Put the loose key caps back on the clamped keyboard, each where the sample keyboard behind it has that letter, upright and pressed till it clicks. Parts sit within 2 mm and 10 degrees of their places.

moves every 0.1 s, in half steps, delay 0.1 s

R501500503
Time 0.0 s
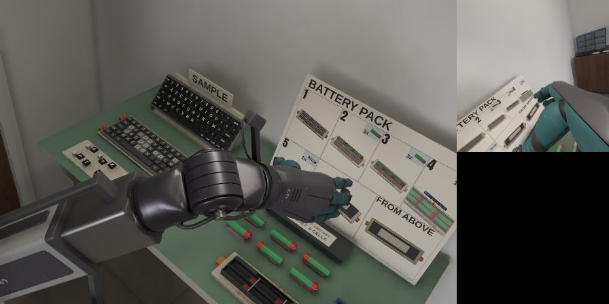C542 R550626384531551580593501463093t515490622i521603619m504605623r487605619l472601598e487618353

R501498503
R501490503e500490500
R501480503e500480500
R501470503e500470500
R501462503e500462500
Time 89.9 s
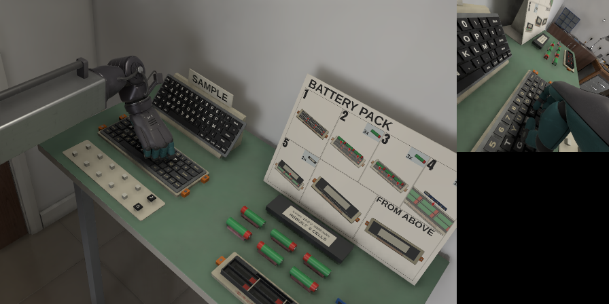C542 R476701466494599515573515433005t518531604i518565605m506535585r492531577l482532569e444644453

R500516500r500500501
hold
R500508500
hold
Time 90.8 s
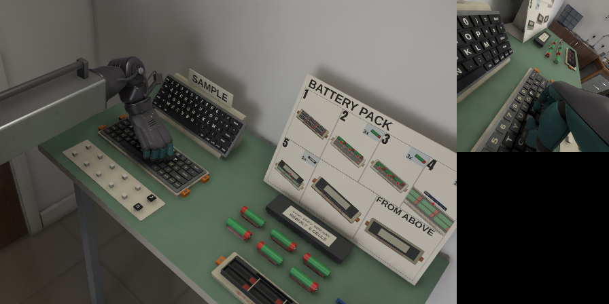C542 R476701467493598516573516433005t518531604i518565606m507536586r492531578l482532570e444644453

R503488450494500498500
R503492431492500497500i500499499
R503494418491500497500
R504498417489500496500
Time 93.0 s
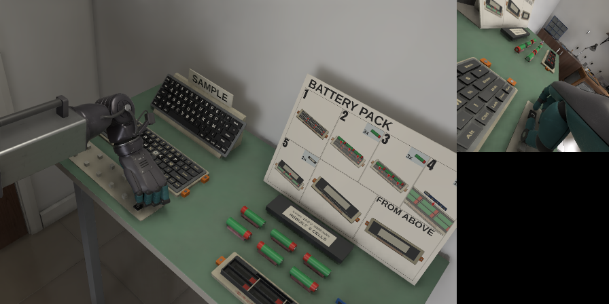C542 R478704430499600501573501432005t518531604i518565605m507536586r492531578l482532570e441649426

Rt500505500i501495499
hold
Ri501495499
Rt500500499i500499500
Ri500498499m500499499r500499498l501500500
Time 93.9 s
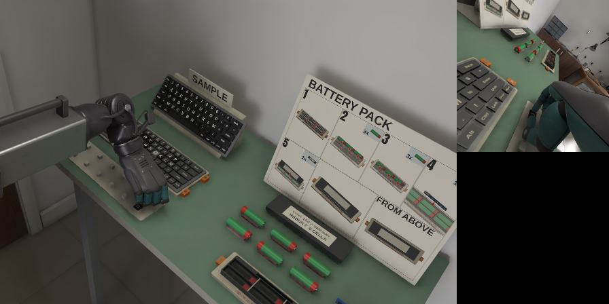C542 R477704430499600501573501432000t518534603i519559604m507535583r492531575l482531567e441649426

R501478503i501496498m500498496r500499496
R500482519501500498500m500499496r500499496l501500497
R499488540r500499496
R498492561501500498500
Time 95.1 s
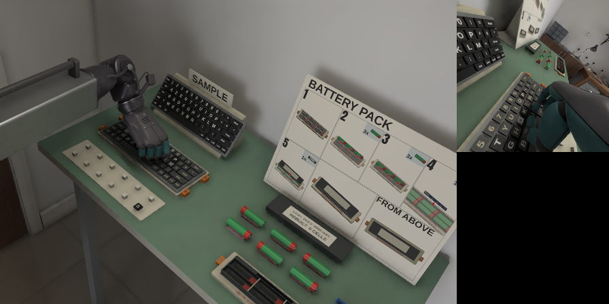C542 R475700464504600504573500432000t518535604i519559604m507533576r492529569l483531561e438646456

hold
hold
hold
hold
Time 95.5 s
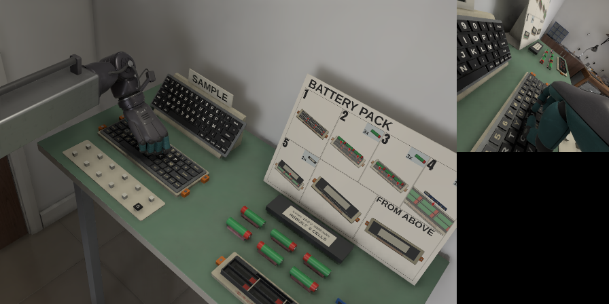C542 R475701467504600505573500432000t518535604i519559604m507533576r492529569l483531561e438647459

R502500501
R502504501
R502512501
R502512501
R503506499
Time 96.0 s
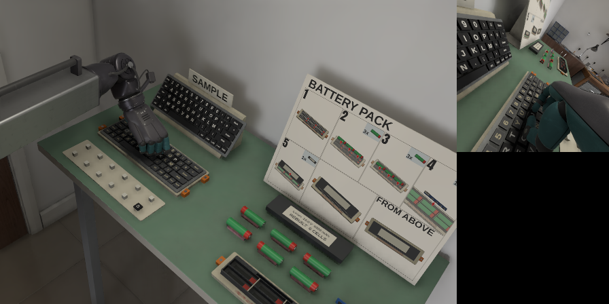C542 R475702468504600505573500432000t518535604i519559604m507533576r492529569l483531561e438648459

R503502499
hold
hold
Rt500501499i500498499r500500499
Rt500499500i500499500r500500501l499500500
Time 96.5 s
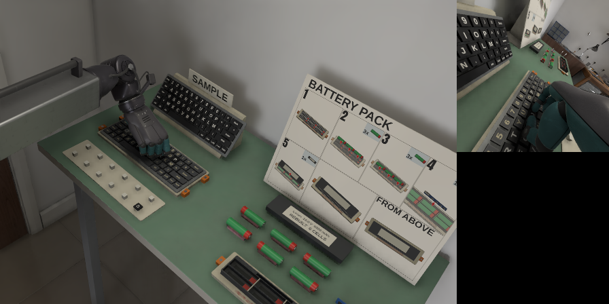C542 R475703468504600505573500432000t518535604i519559604m507533576r492529569l483531561e438649459

Ri500501500r499500500l499500500
Rt500499500r500500499l501500500
Rt500499500i500502500r500500499l501500500
Rt500498500i500502500
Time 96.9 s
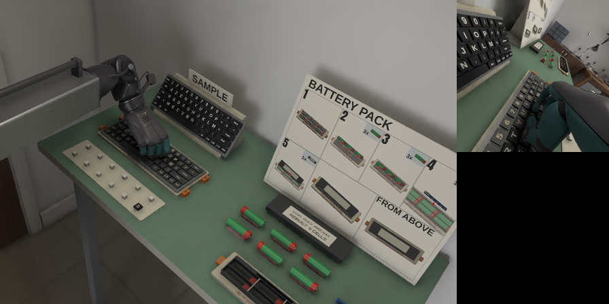C542 R475703468504600505573500432000t518534604i519561604m507533576r492529569l483531561e438649459

Rt500496501i499504501
Rt500497500
Rt500498500
Ri500502501
R500498500505500504500i500502501
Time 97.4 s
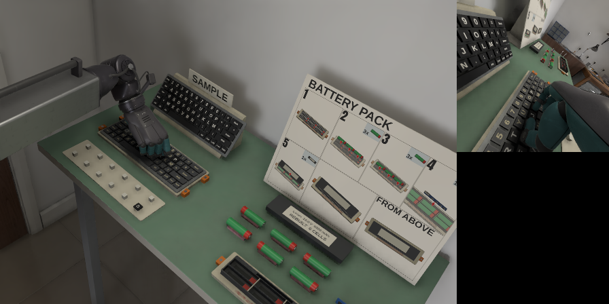C542 R475703468504600505573500432003t518530604i518563604m507533576r492529569l483531561e438649460

R499492502513500511500
R496488505516498516500
R491490507514498515500t500501500m500501504r500501503l500500502
R491500507509500510500m500502507l500501505
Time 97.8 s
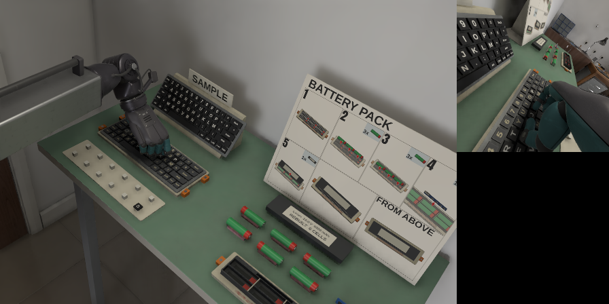C542 R474701468497599512573510433004t518530604i518565605m507533576r492529569l483531561e440645457

R495514502m500503508r500501503l500501505
R500518500m499502506r499501503l500501505
Ri499500500r499501503l500501504
Rr499501503
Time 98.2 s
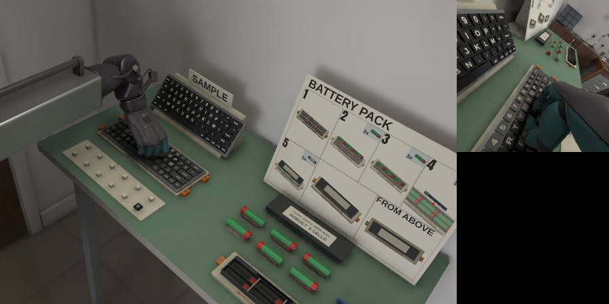C542 R473702469493598516573516433004t518531604i519564604m507535584r492530573l482531565e441645456

Rr500500502l500501502
Ri499502502l500501502
R499498502i499502503r500500501l500500502
R499480502
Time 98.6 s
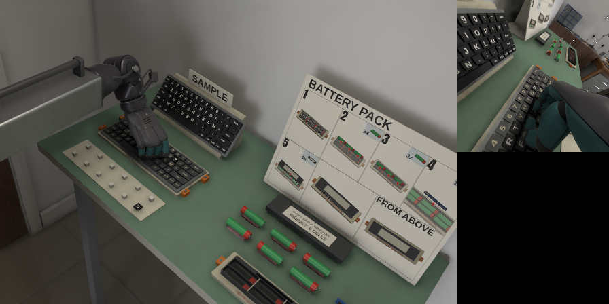C542 R473702469493598516573516433003t518531604i518563603m506535585r491531577l482532569e441645456

R500474487i499502502
R499480461497500501500i500500499m500501501
R498488434494500498500i500499499l500500501
R498490410491500497500
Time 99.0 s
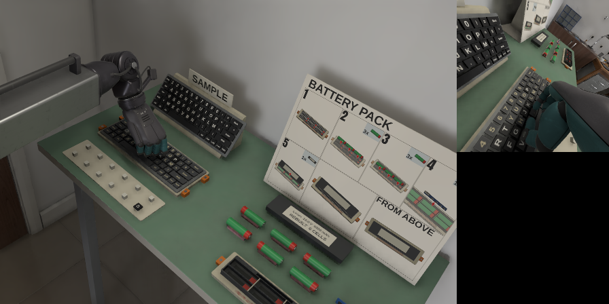C542 R472698464493599515573515433005t518531604i518565605m506536586r491531578l482532570e440642453

R496494397489500496500
R497500395489500496500l501501501
R497506395489500496500
R497510395489500496500
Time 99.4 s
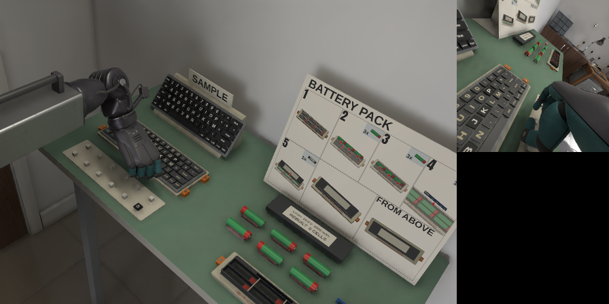C542 R471697442496600508573508432004t518531604i518565605m506536586r491531578l482532570e437642435

R497514406491500497500
R498514427491500497500
R499510455
R501504479
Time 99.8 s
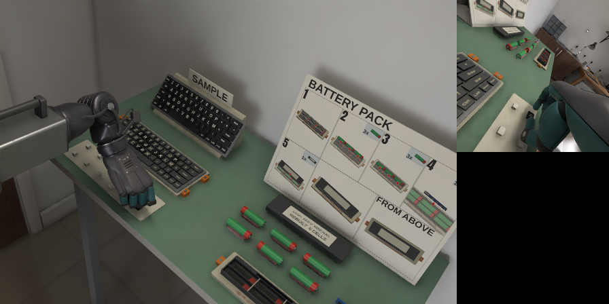C542 R470700423499600501574502432004t518531604i518565605m506536586r491531578l482532570e434645419

hold
hold
hold
R503510503
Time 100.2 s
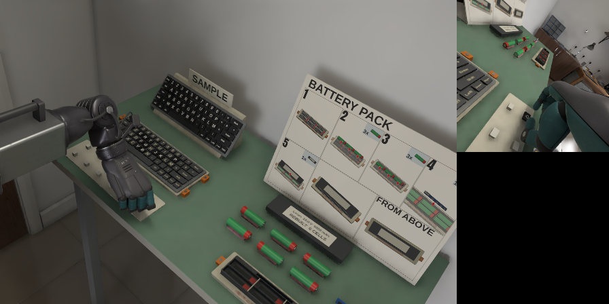C542 R471700421499600501574501432004t518531604i518565605m506536586r491531578l482532570e434645417

R505520504
R505520504
R504514501
R502508501
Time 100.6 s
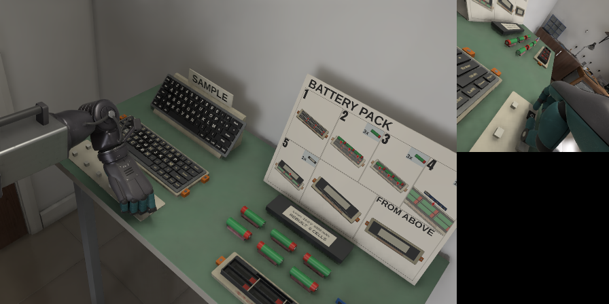C542 R471704422499600501573501432004t518531604i518565605m506536586r491531578l482532570e434648418

hold
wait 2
Rt500503500i501496499
Rt500505500i501495499
Ri501495499
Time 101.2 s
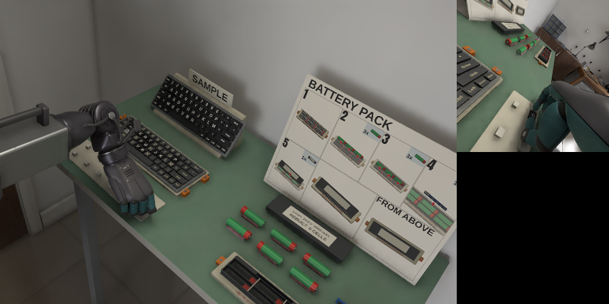C542 R471704422499600501573501432002t518533604i518563605m506536586r491531578l482532570e434649418

Ri500495499
Rt500498499i500499499
Rt500501498i500497498m500499497r500499497l501500498
R500500500i500498499m500498496r500499496l501499496
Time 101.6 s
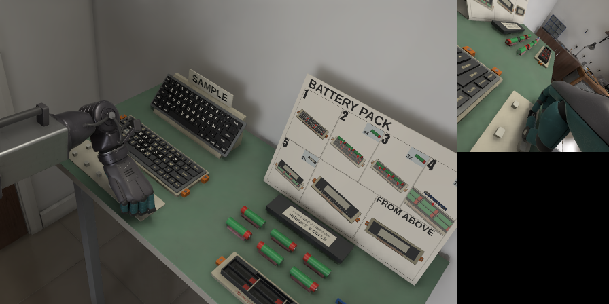C542 R471704422499600501573501432000t518534604i519559604m506536586r491531578l482532570e434649418

R500498500t500503499i501497499m500498496r500499496
R502490501m501498496r500499496l501499496
R502480501i501496498m501498496r500499496l501499496
R501478504500492500500m500499496r500499496
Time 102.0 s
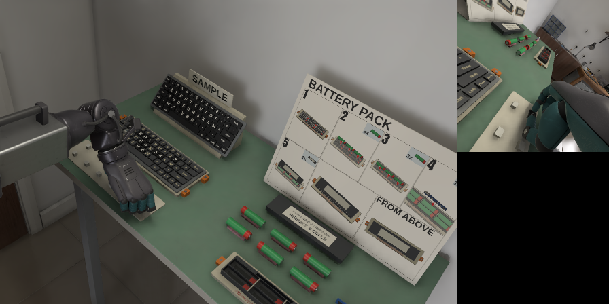C542 R471703422499600501574501432000t518535604i519559604m507534581r491530574l482531565e434648418

R497488516500476500500t499503498i500496498m500499497r500499496l501500498
R494496530500460500500
R492498540500444500500t500503498m500500498r500500497l501501499
R490496547500434500500
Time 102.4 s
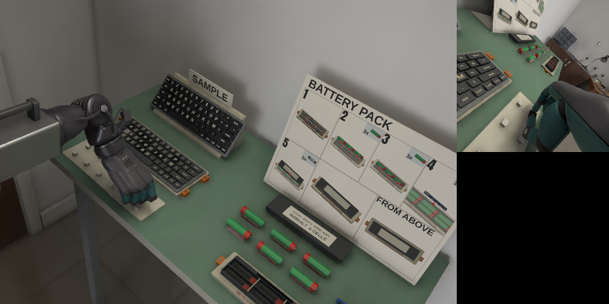C542 R470700427499600500587501450000t518535605i519559604m507533577r492529570l483531562e431645417

R489496549500432500500
R489496549503432499500
R490498547503432499500
R490498547502432501500
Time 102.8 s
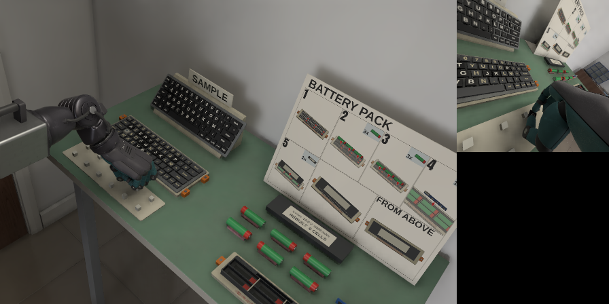C542 R467699437499600499600501499000t518535605i519559604m507533576r492529569l483531561e426645414

R490498547502432501500
R490498547502430501500
R489498549504432501500
R491498550504432501500
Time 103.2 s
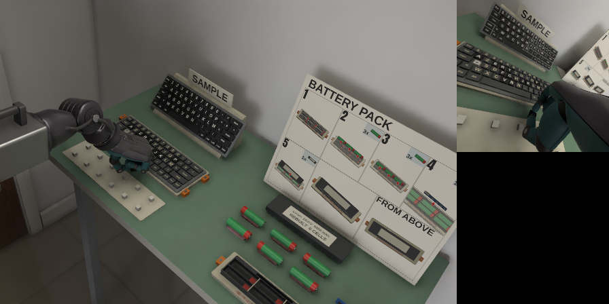C542 R464699448499600498587502549000t518535605i519559604m507533576r492529569l483531561e427644412

R492500548502432501500
R490500547502430501500
R489500549502432501500
R491500550501432503500
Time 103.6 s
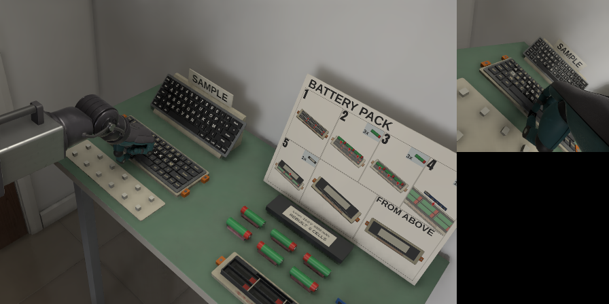C542 R461699459500600498551502586000t518535605i519559604m507533576r492529569l483531561e434644414

R492502548501432503500
R490502547503432503500
R489502549503430503500
R489502549501430503500
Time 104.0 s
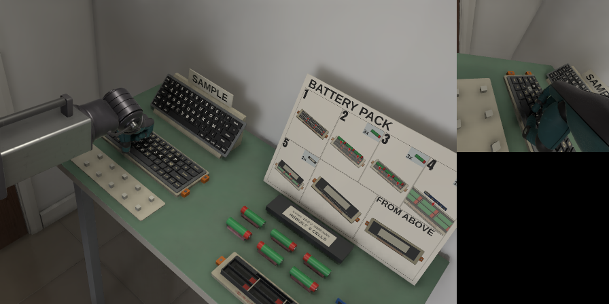C542 R459699469500600498502502600000t518535605i519559604m507533576r492529569l483531561e445645422

R489502549501432503500
R492504548501432503500
R492504548502432501500
R490502545499438502500
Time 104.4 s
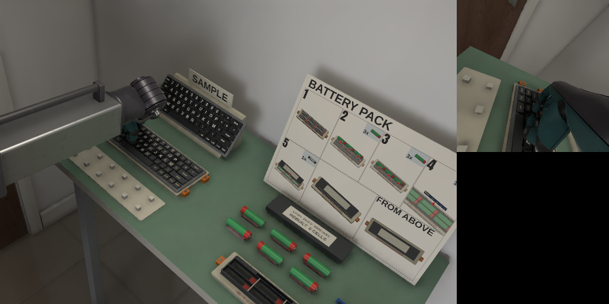C542 R456700480501600499452502588000t518535605i519559604m507533576r492529569l483531561e456646436

R492502535499450502500
R496502522501468503500
hold
hold
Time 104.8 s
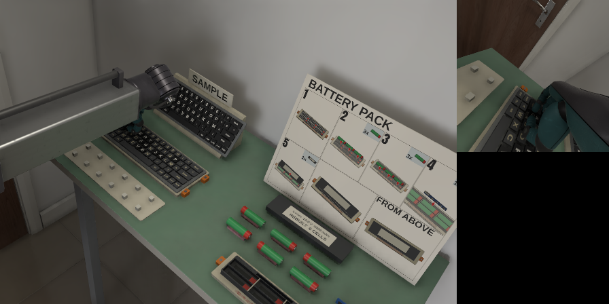C542 R455701487501600499427501568000t518535605i519559604m507533576r492529569l483531561e462646450

hold
hold
R501508498
R499516497
hold
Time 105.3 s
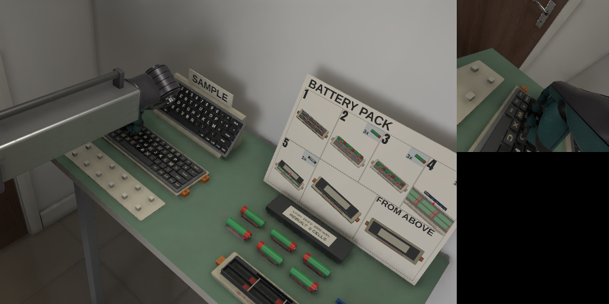C542 R455702486501600499427501568000t518535605i519559604m507533576r492529569l483531561e462647451

hold
hold
hold
Rt499502499i500498499
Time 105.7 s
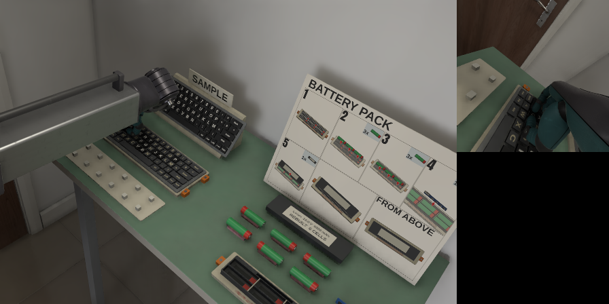C542 R454703486500600499427501568000t518535605i519559604m507533576r492529569l483531561e462648451

Rt499500500i500499500r500500499
Rt500499500i500501500r500500499
Rr499500500
Rt501498500i500502500r499500500
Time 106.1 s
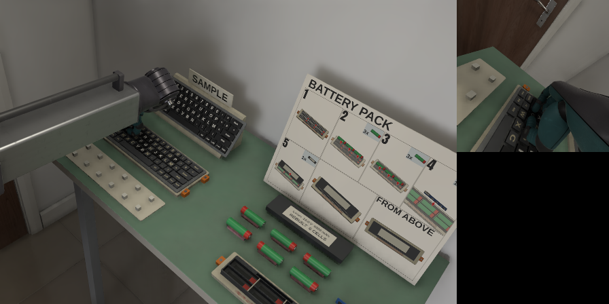C542 R454703486501600499427501568000t518535605i519559604m507533576r492529569l483531561e462648451

Rt500496500i499505501m500501503r500501503l500500502
Rr500500505l499501504
Rm500501503r500500505l500501507
Rm500501503r500501503l500501506
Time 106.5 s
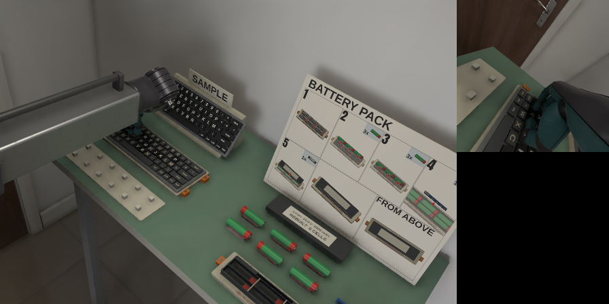C542 R454703486501600499427501568003t518531605i518563605m507534579r492530573l482532564e462648451

Rm500501503r500501502
R503498499496500494500i500501500m500501503r500501501
R505492498488500487500m500501503
R508490496484500484500m499501503l500500501
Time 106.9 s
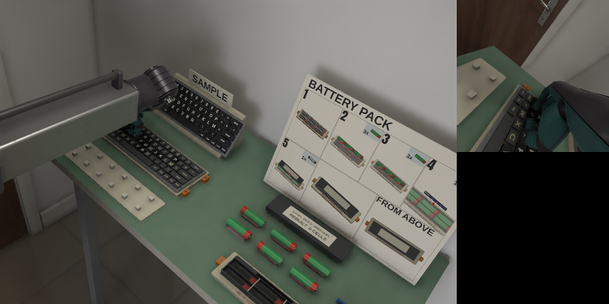C542 R455702486504600497427505568005t518530605i518565605m507535582r492531577l482532568e461648451

R512492491486500486500t500501499m499501503l500500502
R512500489491500490500r500500501
R506512494m500501502
R503516499
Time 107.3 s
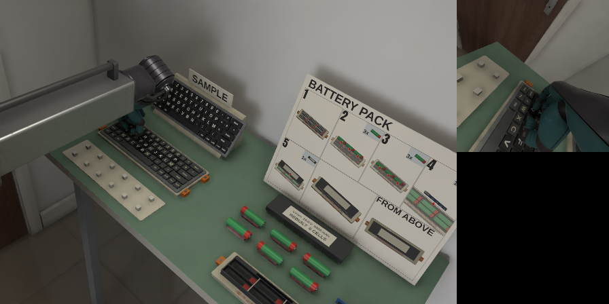C542 R457702484512598488428517567005t518531604i518565605m506536585r492531578l482532570e459644454

hold
hold
Ri499501502
hold
R503498499t499496500i498506503
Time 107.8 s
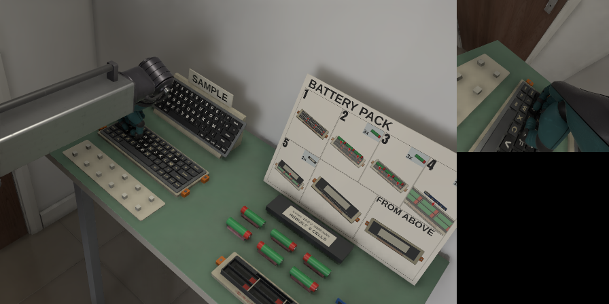C542 R457703484512599488428517567004t518531604i518563603m506536586r492531578l482532570e459645454

R503480499t499492501i498511503
R503464499t499490503i497516502
R501454498501502498500t499490503i499512500
R499456496507506498500t498489504i498509503
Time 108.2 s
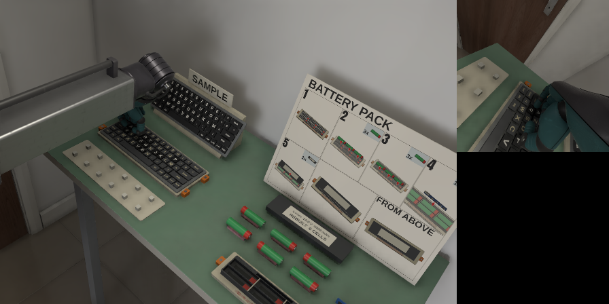C542 R457699484513598488428517567016t517524605i517574606m506537586r492531578l482532570e459641454

R496466492515514501500t498489507i499507508
R493470485523526500500t499488512i499508513
R488464479532538499500t499490512i500509512
R485458476539544499500t499490508i501507507
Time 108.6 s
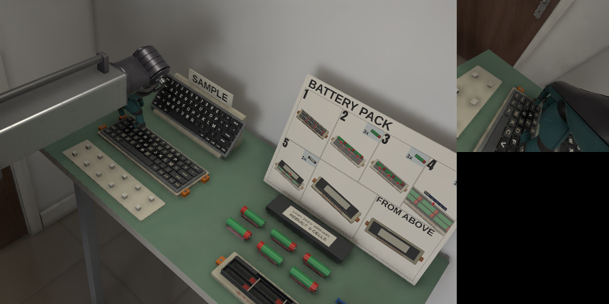C542 R456690483513599497437510577036t515510614i515586615m506537586r492531578l482532570e455635445

R485458478541544497500t502491503i501507501
R485460478541544497500t502489501i500510498
R485460478541546497500t502489500i500510497
R485460478541546497500t499493500
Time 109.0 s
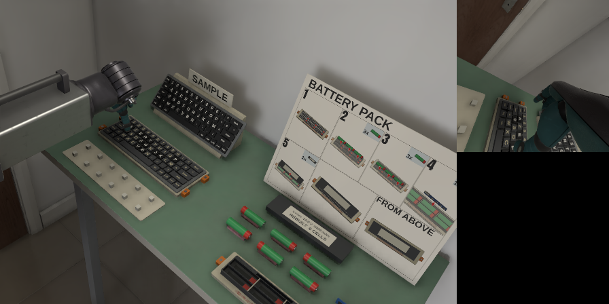C542 R453681479517596521466485593054t516497622i515597621m506537586r492531578l482532570e442634424

R485462478541544497500
R485466482537540496500
R488472487530532498500
R493484491520522498500
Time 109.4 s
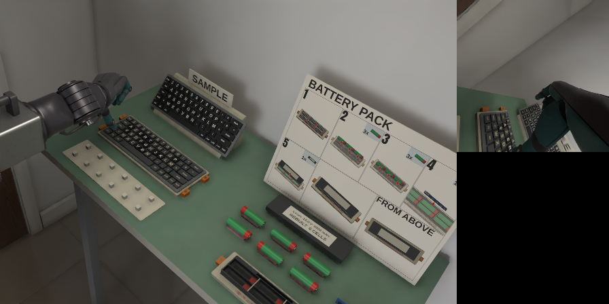C542 R449672475529586541496458591065t515491622i515603618m506537586r492531578l482532570e425637408

R499494497509510499500
hold
hold
hold
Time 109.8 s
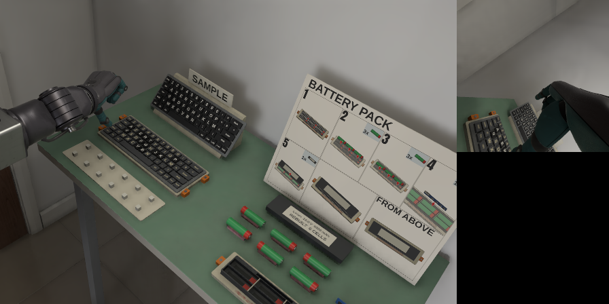C542 R449669474534582546505450586065t515491622i515603618m506537586r492531578l482532570e420638406

hold
hold
hold
hold
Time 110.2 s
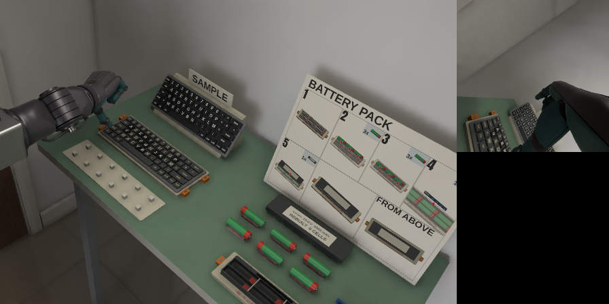C542 R449669474534582546505450586065t515491622i515603618m506537586r492531578l482532570e420638406

hold
hold
hold
hold
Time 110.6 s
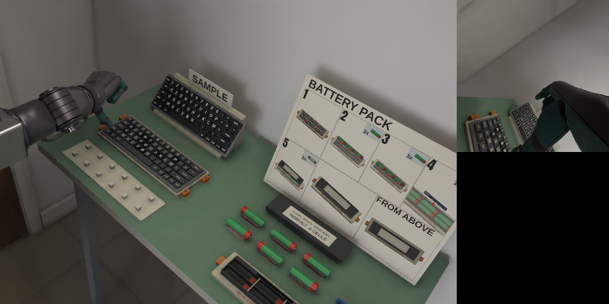C542 R449669474534582546505450586065t515491622i515603618m506537586r492531578l482532570e420638406

done
